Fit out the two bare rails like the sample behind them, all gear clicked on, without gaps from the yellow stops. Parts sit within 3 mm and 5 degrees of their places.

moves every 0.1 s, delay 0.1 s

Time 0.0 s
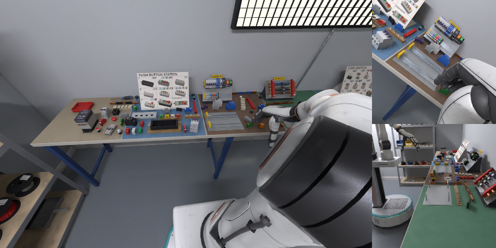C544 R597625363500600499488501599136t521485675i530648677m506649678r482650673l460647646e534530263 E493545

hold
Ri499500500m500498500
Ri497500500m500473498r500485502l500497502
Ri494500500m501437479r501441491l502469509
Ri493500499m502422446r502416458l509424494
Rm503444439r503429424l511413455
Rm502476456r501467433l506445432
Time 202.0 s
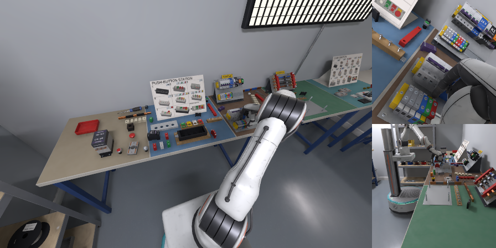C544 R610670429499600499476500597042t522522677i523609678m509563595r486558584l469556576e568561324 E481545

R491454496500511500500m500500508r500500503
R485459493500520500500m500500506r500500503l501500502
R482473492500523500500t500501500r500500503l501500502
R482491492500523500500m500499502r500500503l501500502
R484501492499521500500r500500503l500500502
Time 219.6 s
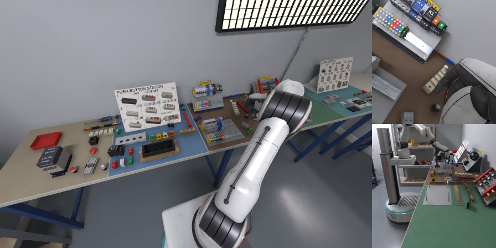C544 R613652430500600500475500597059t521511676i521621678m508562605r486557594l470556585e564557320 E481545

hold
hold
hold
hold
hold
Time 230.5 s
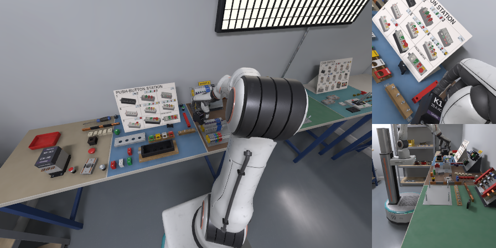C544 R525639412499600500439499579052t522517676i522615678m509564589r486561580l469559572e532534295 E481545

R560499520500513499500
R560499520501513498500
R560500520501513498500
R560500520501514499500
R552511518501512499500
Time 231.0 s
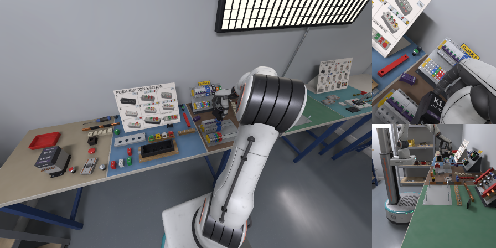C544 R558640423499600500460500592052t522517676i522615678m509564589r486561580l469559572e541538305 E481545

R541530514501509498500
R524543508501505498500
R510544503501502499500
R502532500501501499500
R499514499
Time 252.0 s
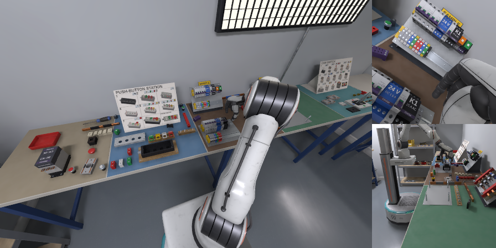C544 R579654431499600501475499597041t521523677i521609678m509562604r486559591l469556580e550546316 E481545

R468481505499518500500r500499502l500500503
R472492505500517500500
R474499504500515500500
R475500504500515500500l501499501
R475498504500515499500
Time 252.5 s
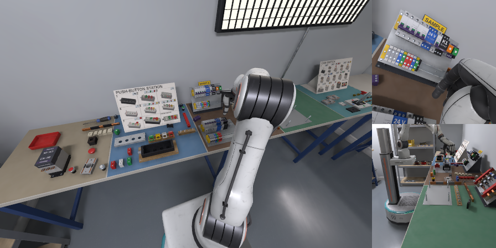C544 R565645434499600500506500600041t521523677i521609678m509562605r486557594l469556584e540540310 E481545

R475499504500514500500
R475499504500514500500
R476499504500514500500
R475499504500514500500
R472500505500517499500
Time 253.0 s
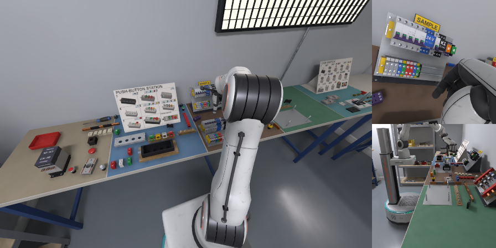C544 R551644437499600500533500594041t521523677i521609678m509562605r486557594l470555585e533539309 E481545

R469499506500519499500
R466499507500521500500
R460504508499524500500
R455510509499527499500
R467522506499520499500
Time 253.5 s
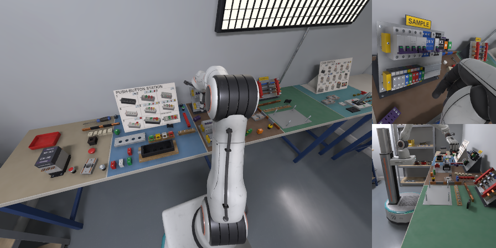C544 R533645441499600501566500575041t521523677i521609678m509562605r486557594l470555585e524543316 E481545

R485532502500509500500
R498524499
R500509498
R500500499500500500500
hold
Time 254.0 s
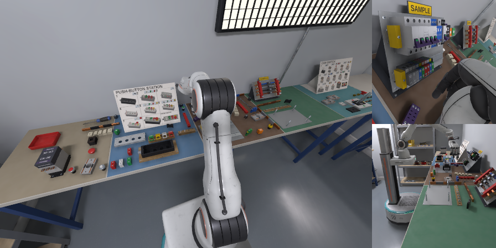C544 R525655443500600501579499562041t521523677i521609678m509562605r486557594l470555585e518549324 E481545

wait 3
R501499499
hold
hold
R501499499
hold
hold
R497513503
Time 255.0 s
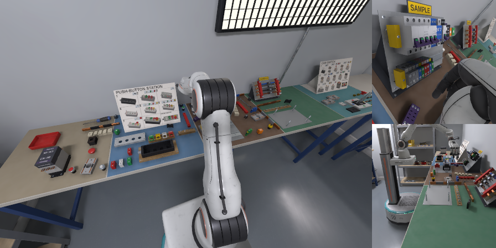C544 R525656443500600501579499562041t521523677i521609678m509562605r486557594l470555585e518549325 E481545

R495528507
R495537507500501500500
R497536504
R499532502
R500525500
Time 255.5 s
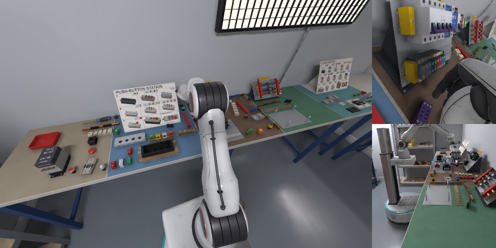C544 R523670446500600500579500561041t521523677i521609678m509562605r486557594l470555585e516556332 E481545

R501513499
hold
hold
hold
Rt500504500i500497500
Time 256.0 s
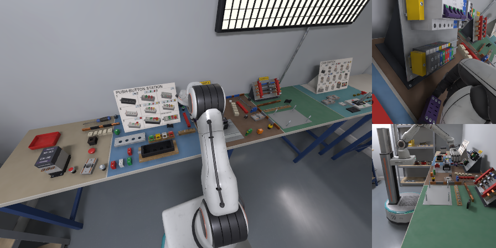C544 R523677446500600501579499561041t521523677i521609678m509562605r486557594l470555585e516558334 E481545

Rt500506500i500495500
Rt500506500i500495500
Rt500506500i500495500
Rt500501500i500499500
Rt500504499i500496499m500500499r500500499l500501499
Rt501508499i501492499m500500496r500500496l500501497
Rt501511498i501489498m500499495l501501496
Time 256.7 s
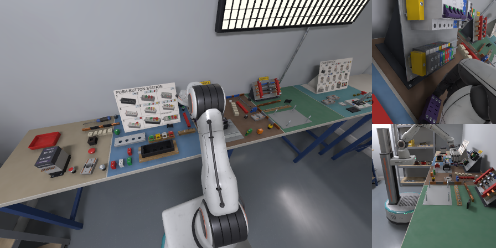C544 R523677446500600501579499561033t521528677i521604678m509562605r486557594l470556584e516558334 E481545

Rm500500495r500500496l501501496
Rt501511498i501489498m500500495r500500496l501501496
Rm500500496r500500496
Rm500500496r500501496l500501497
Rm500500496r500501496l500501497
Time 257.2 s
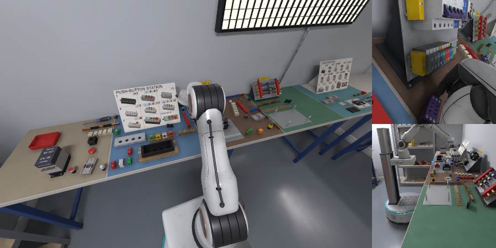C544 R523677446500600501579499561032t522529677i521603678m509561597r486557587l470557578e516558334 E481545

R500496499
R500480499t500511498m500500496r499501496l500501497
R501462499500499500500
R507449498500496500500m500501497r499501497l500501497
R516448496499492500500
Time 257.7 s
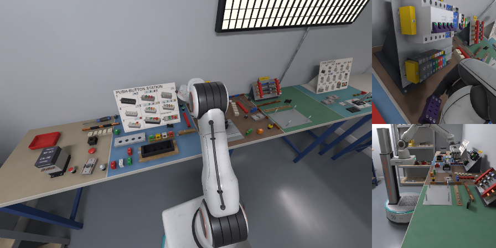C544 R523666446500600501578499562032t521529676i521603678m509562591r486558581l469559574e516555331 E481545

R533461493499484500500m500502498r500502498
R546479490500477500500
R548492490500477501500
R540497491500480501500r499502499
R537499492500481500500
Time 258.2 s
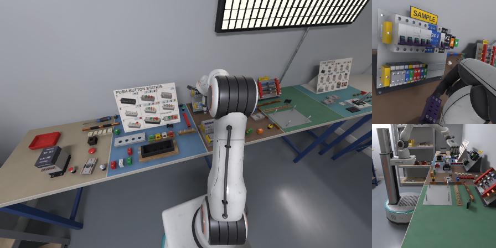C544 R543652442500600500553500585033t521529676i521603678m509564589r486560579l469559572e527544318 E481545

R533499493501484500500
R530499493501486500500
R526499494501487500500
R525499494500488500500
R526499494500487500500
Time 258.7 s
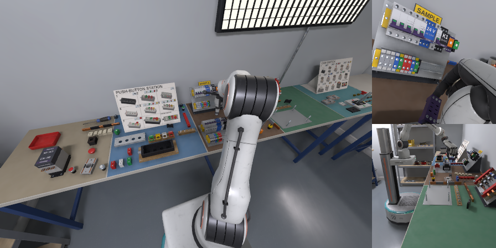C544 R559652439500600500526500597033t521529676i521603678m509564589r485561579l469559572e536542314 E481545

R526499494500487500500
R526499494500487500500
R525499494500487501500
R526499493501486501500
R528503493501485500500
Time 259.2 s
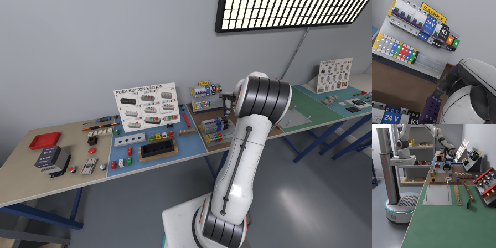C544 R574652436500600500501500600033t521529676i521603678m509564589r485561579l469559572e544544315 E481545

R533513493500483500500
R534521493500483500500
R524529494500488500500
R510531497500495500500
R502520498
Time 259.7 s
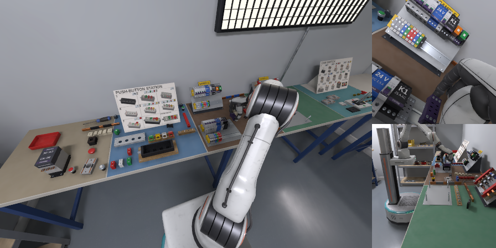C544 R588663433500600500475500597033t521529676i521603678m509564589r485561579l469559572e555552321 E481545

R500506498
hold
hold
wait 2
R498498499
hold
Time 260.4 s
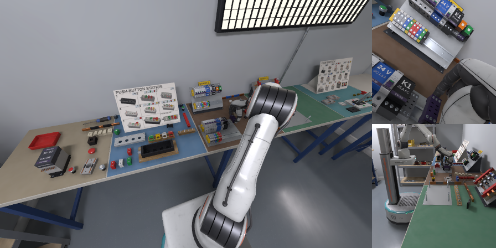C544 R589666433500600500475500597033t521529676i521603678m509564589r485561579l469559572e557554323 E481545

R498499499
hold
hold
hold
R496506498501500501500t501517497i502483497m500500501r500500501l500500501
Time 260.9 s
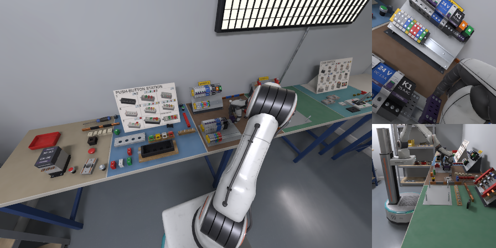C544 R588666433500600500474500597033t521529676i521603678m509564589r485561579l469559572e557554323 E481545

R492514497t502525495i503476495
R492517497i503475495
R494514498t502526494i503475494r500500499l501500500
R497511498m500500499
R498507498
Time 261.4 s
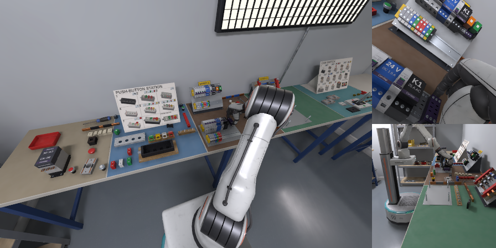C544 R585674433499600500474499597032t521530676i521603678m509564590r486561580l469559573e557555324 E481545

R498504499
R498503499
R499502499
hold
R499501499500500501500
hold
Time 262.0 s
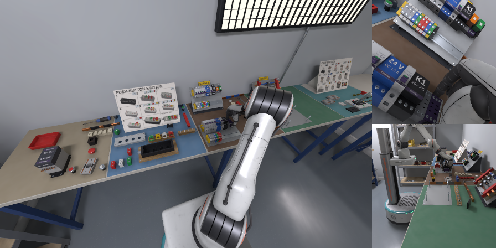C544 R585676433499600501474499597032t521530676i521603678m509564589r486561580l469559573e557556325 E481545

hold
R499505499t503531492i504470492m500500501
R499508499t505547485i507455484r500501500
R499511498t505551482i507452482
R498514498500500500500t505552482
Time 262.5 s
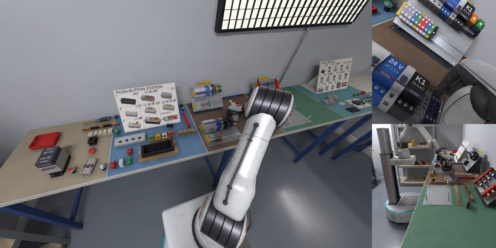C544 R585676433499600501475499597032t521530676i523602678m509564589r486561580l469559573e557556326 E481545

R497515498t504551482i503451481
Rm500500499
R496516498
R497515499
hold
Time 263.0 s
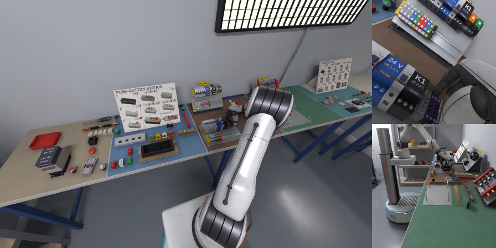C544 R585677433499600502475498597031t522530676i524602678m509564589r486561580l469559573e558556326 E481545

hold
R497516499
R497518499
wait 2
R497519499
R497520498
hold
R497520498
hold
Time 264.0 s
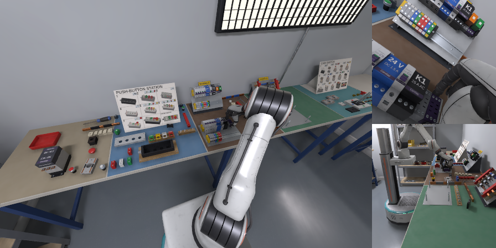C544 R585677434499600502475498597031t522530676i524602677m509564589r486561580l469559573e558556327 E481545

hold
R498510499
R498501499
R498496499
R498492499
R499491499
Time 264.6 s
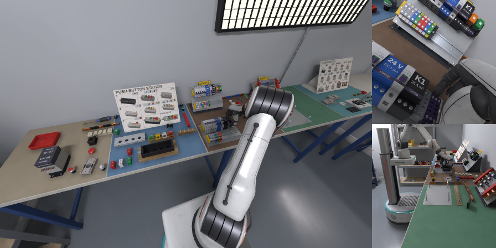C544 R585676433499600501475499597031t522530676i524602678m509564589r486561580l469559573e557556325 E481545

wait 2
R498499498
hold
R499498499
R502493500
R505488500
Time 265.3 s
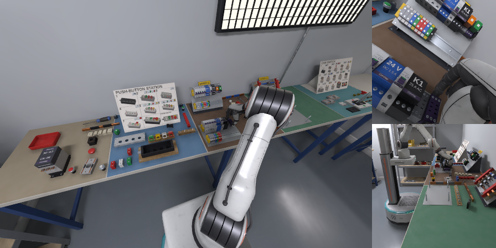C544 R585674433499600501475499597031t521530676i524602678m509564589r486561580l469559573e557555325 E481545

R505489500
hold
hold
hold
R497505498500503500500
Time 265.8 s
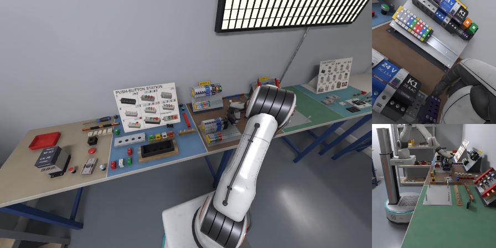C544 R587671433498600501475499597031t521530676i525602678m509564589r486561580l469559573e557555324 E481545

R494510497499506500500
R495511498499505500500
R498507499
R498505498
R497504498
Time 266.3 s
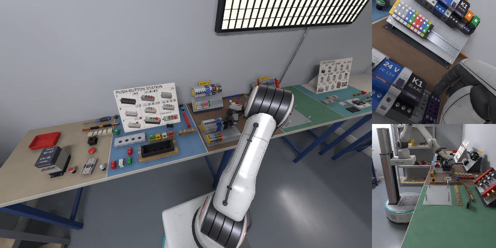C544 R585676433498600500481500598031t521530676i525602678m509564589r486561580l469559573e557555325 E481545

Rt507551482
hold
hold
R499506499
R499510499
R499514499
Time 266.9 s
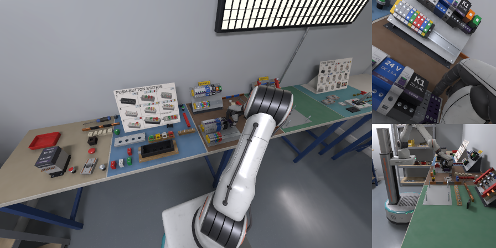C544 R585676433498600500481499598031t520530676i525602678m509564589r486561580l469559573e557555325 E481545

R498517499
R498518498
R498519498
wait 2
R499510499
R499502499
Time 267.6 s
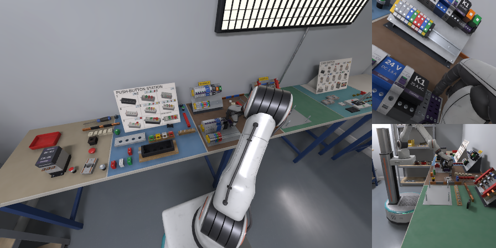C544 R585677434499600501481499598031t521530676i525601677m509564589r486561580l469559573e557556326 E481545

R499499499500500500500
R499496499
hold
R500496499
hold
hold
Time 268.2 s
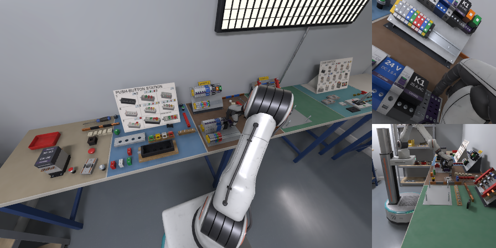C544 R585676432498600500481499598031t521530676i525602678m509564589r486561580l469559573e556555325 E481545

R499497499t502527494i501474494
R499498499t500501500i500500501
Rt500499500i500501500
R500499499t501499500i501502500
R500499499t500499499i500502499
R499498499t500499500i500502500
R499493499t500493500i498507500m500499506r500497504l501498503
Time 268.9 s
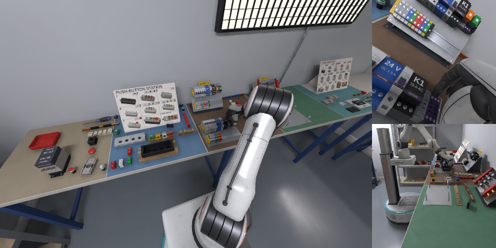C544 R585676433499600500481499598036t521527677i525605678m509564589r486561580l469559573e556555325 E481545

R499486499t501494500m500499508r500496505l500498504
R499473499t501497500i498504500m500499508r500497509l501497508
R499462499500500499500i498499500m500500509r500499507l500499505
R499458499t500502500m499500508r500500506
R499465498m499499507l501500502
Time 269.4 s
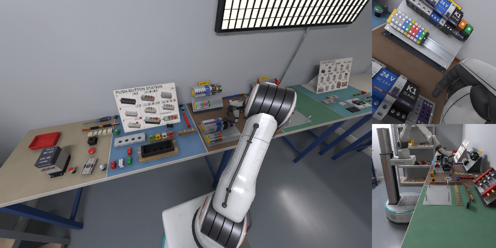C544 R585665433499600501481499598044t521521676i522611678m509562598r486557589l469556580e554551321 E481545

R499480498r500500503l501500502
R500493499r500500503l501500502
R500499499l500500502
Rl500500502
R499499499500500499500l500499502
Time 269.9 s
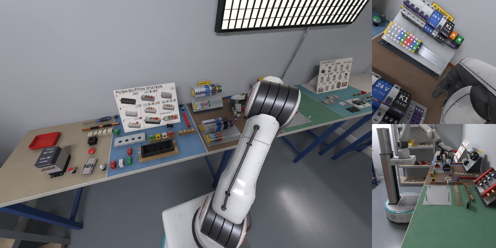C544 R585655433499600500481499598041t521523676i521609678m508561605r486557593l470556583e552548318 E481545

Rl501499501
R505499496500505500500t500506500i500494500
R516499490500515500500t500512500i500489500
R523499485500522500500t500512500i500488500
R525499484500525500500t500511500i500490500
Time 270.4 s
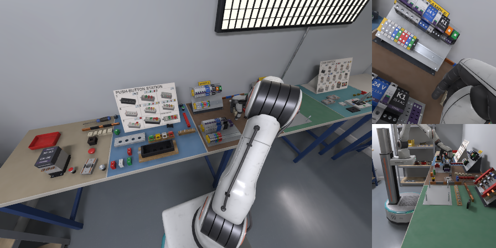C544 R588656431500600500491500600034t521528676i522604678m508561605r486557594l470555584e552547316 E481545

R526499484500525500500t501511498i501488497m500501499r500500498l500500499
R523499485500523499500t500501500i500497500m500501500r499500500l500500501
R521499486500522499500t500501499i500496499r499500500l500500501
R519499488500520499500t501516496i502483496m500500498r500500498l500501498
R520499487499520499500t500502500i500497500m500500501r501500500l501500500
